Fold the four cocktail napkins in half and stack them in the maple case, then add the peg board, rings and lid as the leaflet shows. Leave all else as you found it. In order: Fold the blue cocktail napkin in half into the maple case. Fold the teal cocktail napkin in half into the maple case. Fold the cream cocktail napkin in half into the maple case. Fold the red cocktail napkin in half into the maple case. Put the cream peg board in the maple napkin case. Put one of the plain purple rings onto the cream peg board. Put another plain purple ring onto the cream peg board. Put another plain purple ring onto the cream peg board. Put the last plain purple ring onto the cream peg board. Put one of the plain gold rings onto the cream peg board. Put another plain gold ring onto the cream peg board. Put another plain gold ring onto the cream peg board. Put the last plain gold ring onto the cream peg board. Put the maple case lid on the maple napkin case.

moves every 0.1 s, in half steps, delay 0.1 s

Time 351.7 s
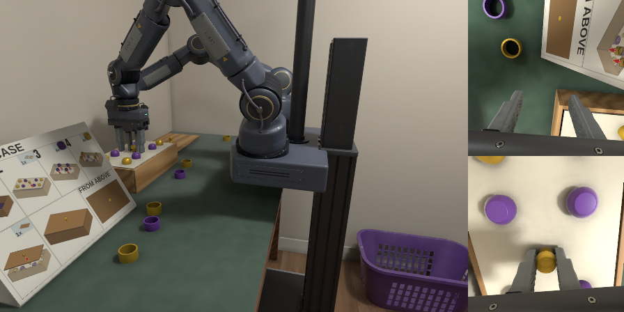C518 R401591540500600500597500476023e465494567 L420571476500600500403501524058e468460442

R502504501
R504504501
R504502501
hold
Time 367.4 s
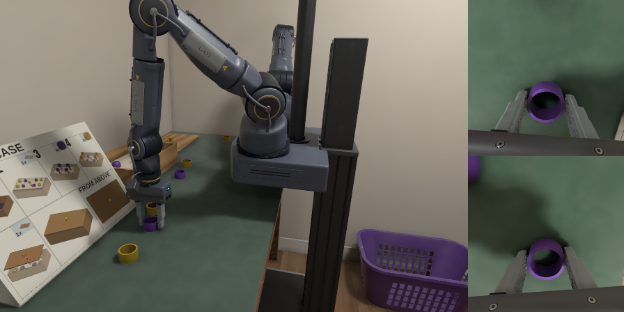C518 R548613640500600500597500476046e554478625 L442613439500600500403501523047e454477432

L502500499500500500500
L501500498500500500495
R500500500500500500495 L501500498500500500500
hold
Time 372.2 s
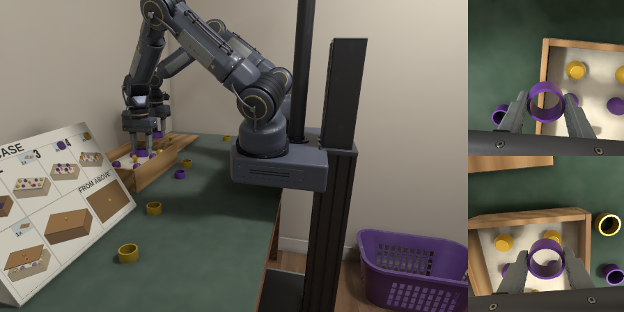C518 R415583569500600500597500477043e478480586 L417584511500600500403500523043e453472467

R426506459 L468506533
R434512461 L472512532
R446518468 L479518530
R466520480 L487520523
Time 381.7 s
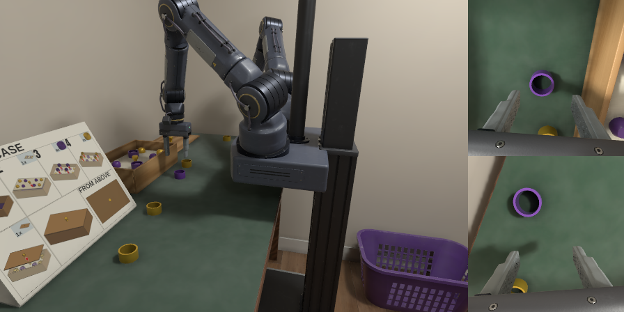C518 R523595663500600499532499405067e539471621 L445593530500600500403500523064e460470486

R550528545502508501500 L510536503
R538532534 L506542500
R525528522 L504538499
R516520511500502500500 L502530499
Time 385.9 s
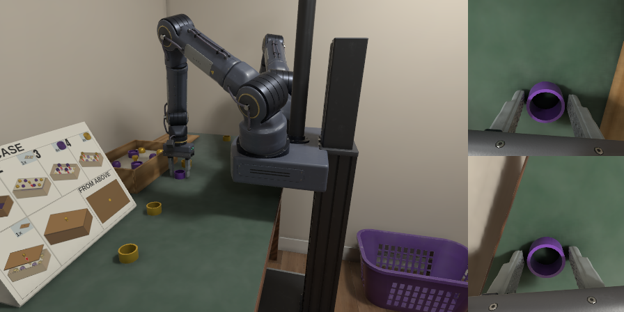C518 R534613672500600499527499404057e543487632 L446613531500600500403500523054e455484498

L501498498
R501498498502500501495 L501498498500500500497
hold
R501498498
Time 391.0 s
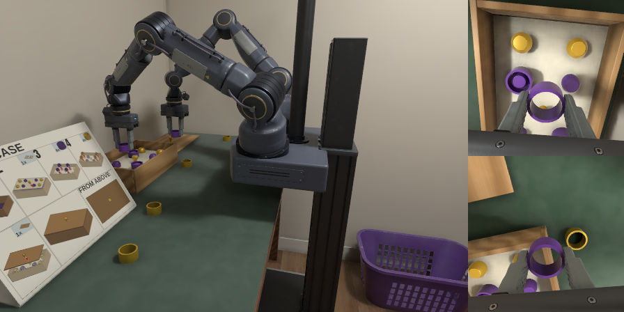C518 R434583572500600500594500466042e489470590 L396584525500600500403500523042e445486477

R441504436500488500500 L471504507
R444506439499490502500 L471506507
R452512443499492502500 L475510508
R461518454500494500500 L479516507
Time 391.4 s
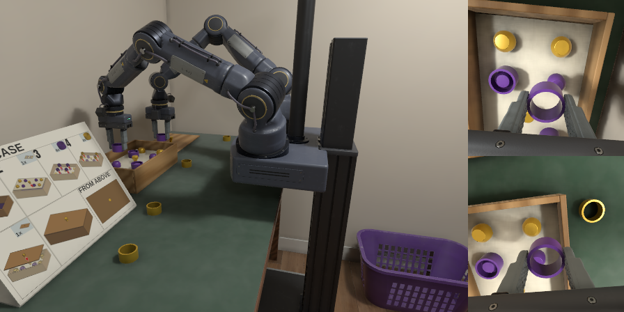C518 R422584560500600500597500474042e479476583 L390585526500600500403500523042e443492479

R476520468 L488518505
R486518482 L495516505
R496510493 L499510502
R501504498
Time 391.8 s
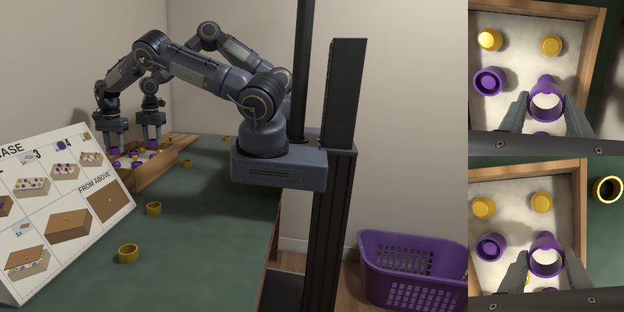C518 R416588552500600500597500477042e474482578 L386589528500600500403500523042e441497482

hold
hold
hold
R502504499 L502502501
R502508499 L502506501
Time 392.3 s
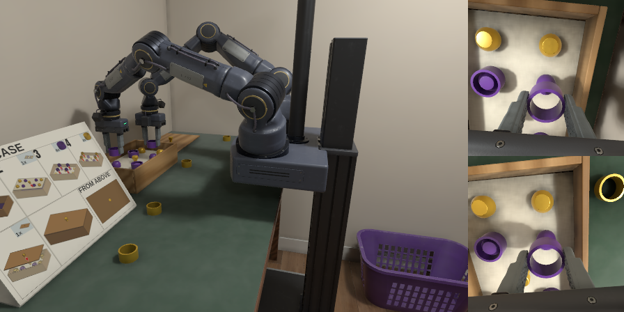C518 R415589552500600500597500476042e473483578 L386589528500600500403500523042e441498482

R502510499502498501500 L502510499
R501510498 L502510499
R502510499 L502510499
R502510501 L502510499
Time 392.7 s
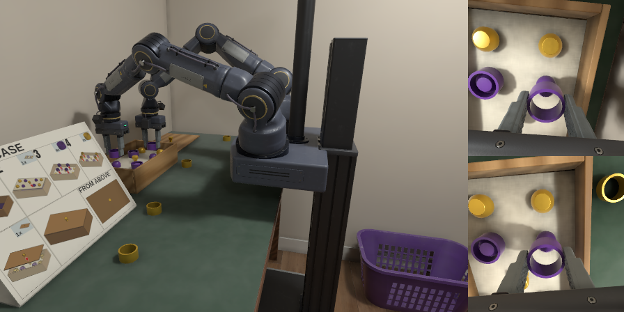C518 R415591552500600500597500477042e472484577 L386591528500600500403500523042e441499482

R502512501 L502510499
R502512501 L502510499
R502512501 L502510501
R502510501 L502510501
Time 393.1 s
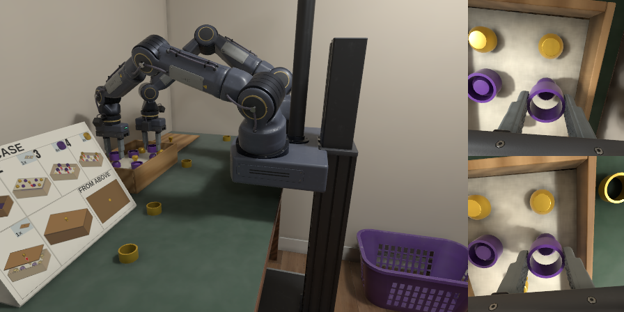C518 R415594552500600501597500477042e471485577 L386594528500600500403500523042e441500482

R502510499 L502510499
R502510499 L502510499
R502510499 L502510499
R502510501 L502508499
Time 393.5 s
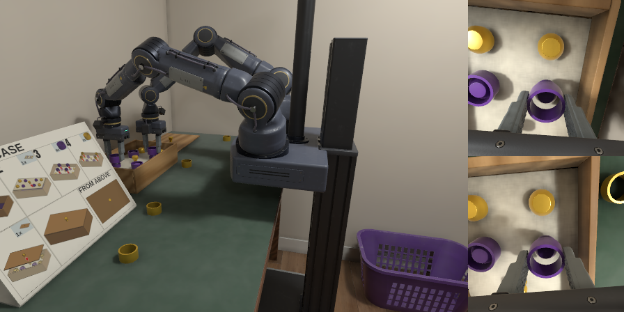C518 R415596552500600500597500477042e471487577 L386596528500600500403500523042e440501483

R500510500 L502508499
R500510500 L502510499
R502510499 L502510501
R502510499 L502508501
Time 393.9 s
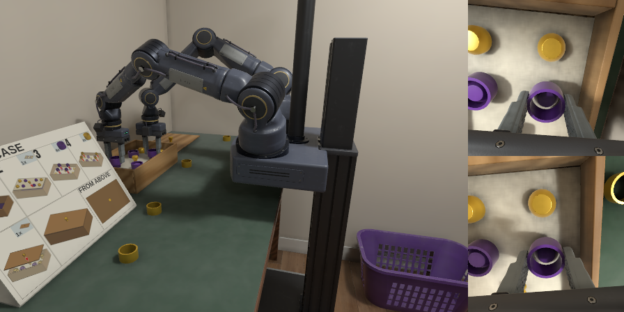C518 R415598552500600501597500477042e470488577 L386599528500600500403500523042e440503483

R502508499 L502508501
R502506501 L502508499
R502506501 L502506499
R502504499 L502504499
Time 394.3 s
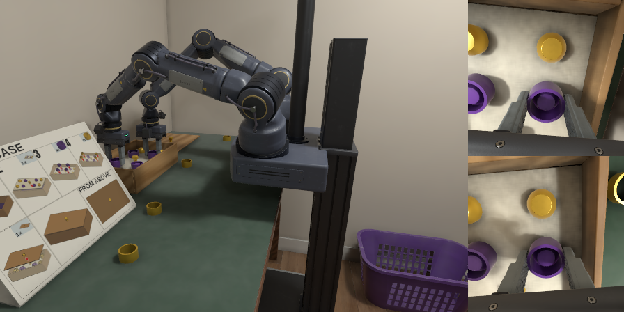C518 R415600552500600501597500477042e469489576 L386600528500600500403500523042e440504483

R502502499
R502502499 L502500499
hold
hold
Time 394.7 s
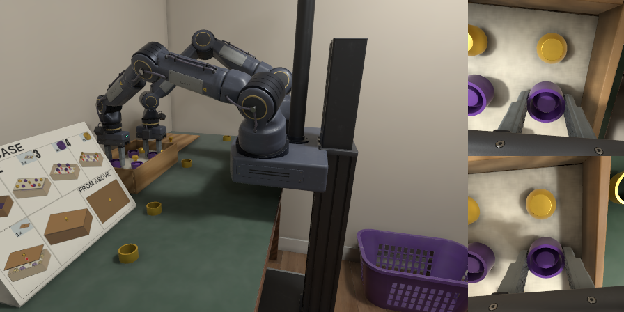C518 R416601552500600501597500477042e469490576 L386601528500600500403500523042e440505483

R500498500
hold
hold
hold
L502498501
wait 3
R502498499500502500510 L502498501500500500510
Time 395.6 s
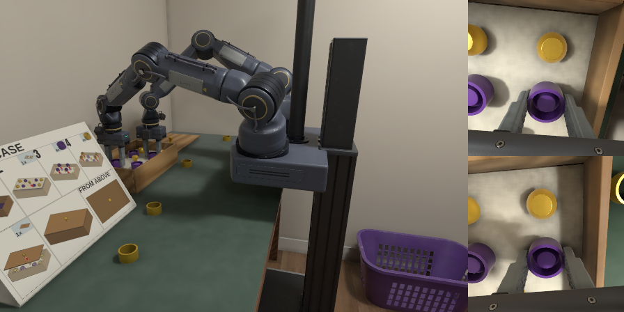C518 R415601552500600500597500477042e469490576 L386601528500600500403500523042e440505483

R502498499498502499512 L502498501500500500512
hold
hold
hold
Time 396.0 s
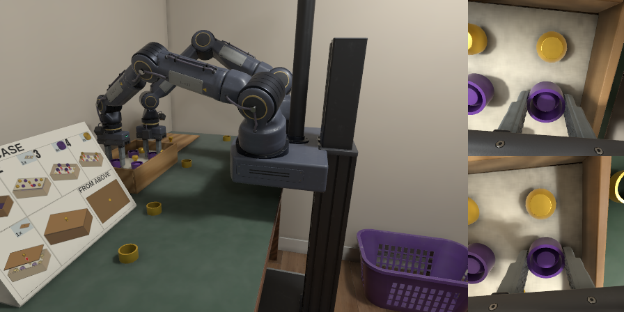C518 R415601552500600500597500476045e469490577 L386601528500600500403500523049e440505484

hold
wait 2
R502496501 L502496499
R502492501 L502492499
R502486501 L502486499
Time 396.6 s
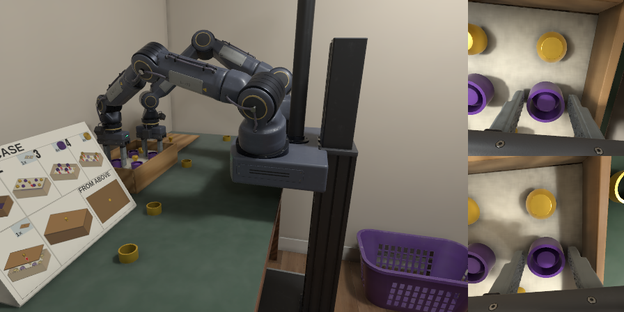C518 R415601552500600500597500476054e469490577 L386601528500600500403500523054e440505484

R502480499 L502480499
R502474499 L502474499
R502468499 L502468501
R502460501 L502460501
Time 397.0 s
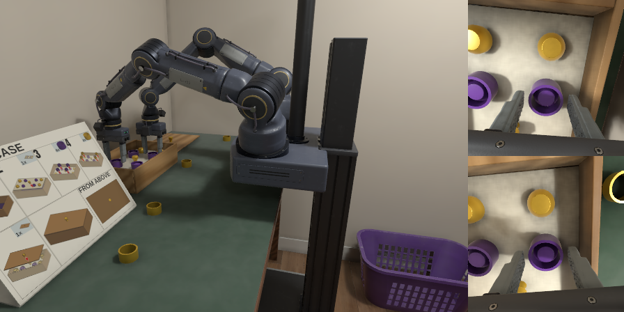C518 R415597552500600500597500477054e470488577 L386597528500600500403500523054e440502483

R502454499 L502456499
R502468499 L502470499
R502486499 L502486499
hold
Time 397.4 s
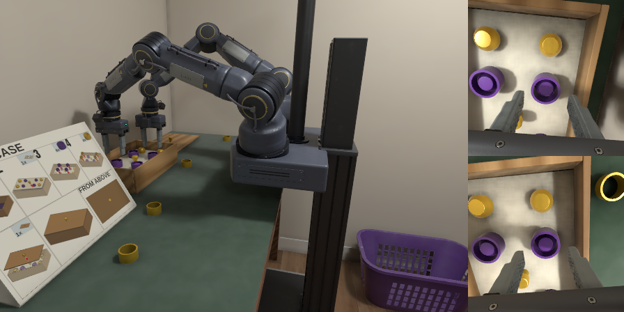C518 R416590552500600500597500477054e473483578 L386590528500600500403500523054e441498482

hold
R505490504 L510488494
R513480506502500501503 L520476487498500499503
R526476509 L535470470
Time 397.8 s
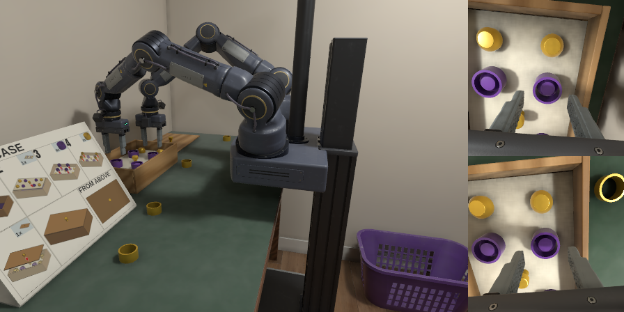C518 R416589552500600500597500476054e473483578 L387589527500600500403500523054e441497482

R536482512 L549476458
R543490516 L557484445
R548496515 L559492444500500500504
R548500513 L560498442
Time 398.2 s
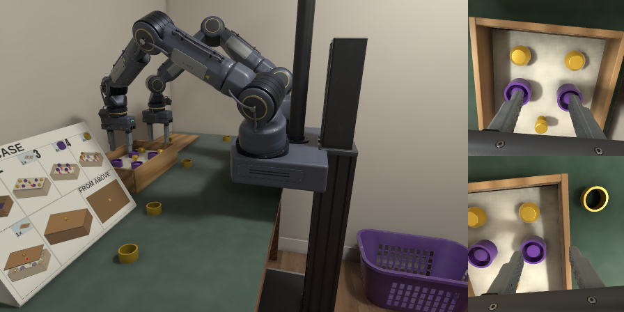C518 R423586555500600500597500477057e477477580 L397585518500600499403500523058e445485474

R548500513 L560498442500500500500
R548500515 L563498439
R548500513500500500503 L562496441
R548500513 L562498441
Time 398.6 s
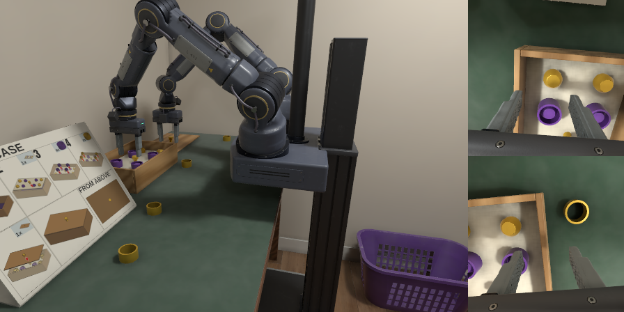C518 R433586558500600500597500477057e482473582 L409585506500600500403500523058e450475465

R548500515e522486519 L560498442500500500503
R548500515 L560498440
R544502512 L558500441500500500504
R533506509 L551506437
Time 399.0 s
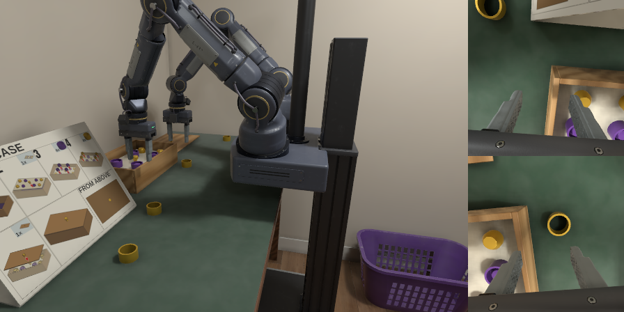C518 R442586561500600500597500476060e487469586 L421584494499600500403499523060e456468457

R525510507 L546514432
R515512504 L538520430
R512514503 L536522429
R508516502 L534524429
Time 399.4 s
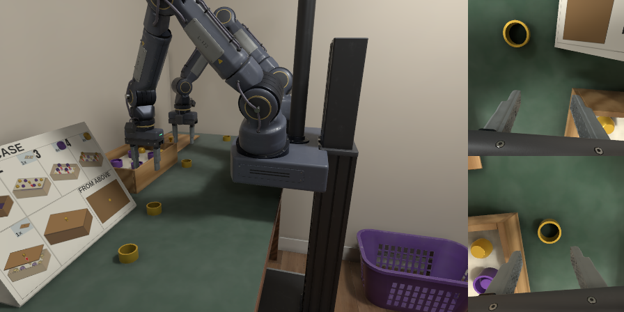C518 R446589562500600500597500477060e489468586 L430588481499600500403499523062e461464450

R510518503 L534526429498500499504
R508522502 L531528434
R508530502 L527534439
R504538501 L521542456
